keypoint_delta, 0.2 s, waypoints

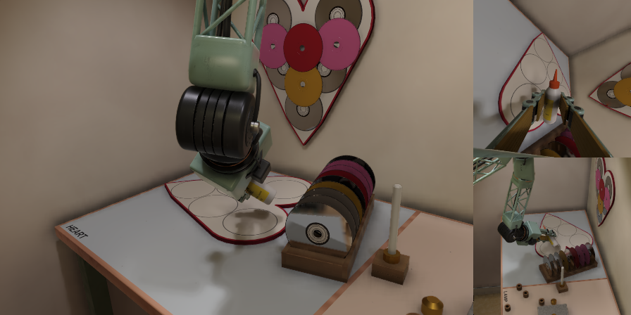R 4 308 729, 10 59 80, 56 -70 45, 35. Camera 411, -2 32 95, 100 6 0

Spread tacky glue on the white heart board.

R496500536529502495507510492
